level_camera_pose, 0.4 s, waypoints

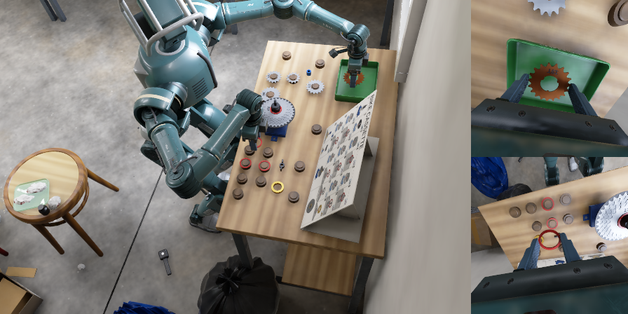R -101 1278 873, -1 100 0, 24 0 97, 41. L 277 1402 1226, 1 100 -1, 24 0 97, 79. Base. Camera 1462, -11 84 53, 99 13 0
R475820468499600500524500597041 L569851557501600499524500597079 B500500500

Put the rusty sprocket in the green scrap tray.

R475820468500600500525500597031 L567859555501600499524500597069
